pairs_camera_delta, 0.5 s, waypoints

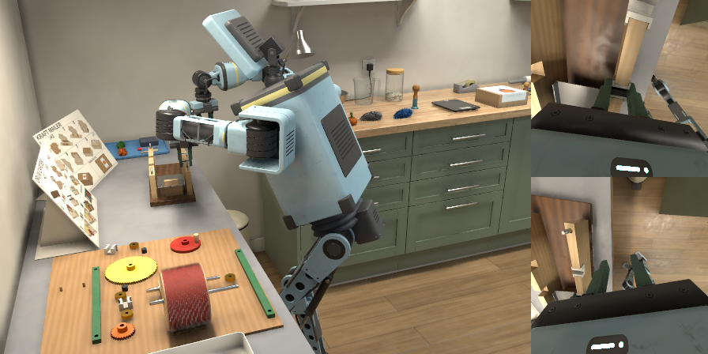R -256 -209 2253, 4 93 36, 84 -22 49, 38. L -318 -55 2096, 3 93 36, 98 -11 19, 26. Base. Camera 1620, -4 -93 -36

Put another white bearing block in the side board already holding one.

R: position x=+0 y=+0 z=+0 | L: position x=+0 y=+1 z=+1 grip=+12 | base forward=+0 left=+0 turn_left=+0.0
